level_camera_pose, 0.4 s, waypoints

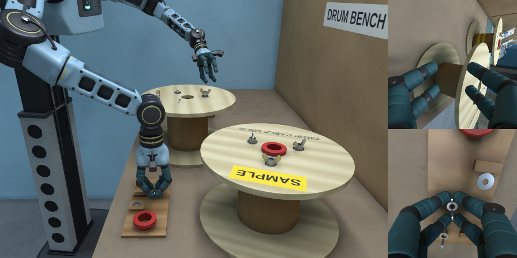R -104 469 687, 0 100 0, -99 0 -15, 1, tips 19 -9 131, 19 8 132, -19 8 132, -19 -8 132. L 68 294 1233, 24 54 -81, 5 -84 -55, 38, tips 19 27 131, 19 -27 131, -19 -27 131, -19 27 131. Base. Camera 1299, 0 40 92, 100 0 0
R474617422500600500401500485001t500500500i500500500m500500500r500500500 L517574558524554419505416445038t500500500i500500500m500500500r500500500 B500500500

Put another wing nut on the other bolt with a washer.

R474613423500600500401500487000t500515493i500478488m500480489r500519489 L517574558524554419505416446038t500501500i500499500m500499499 B499500500
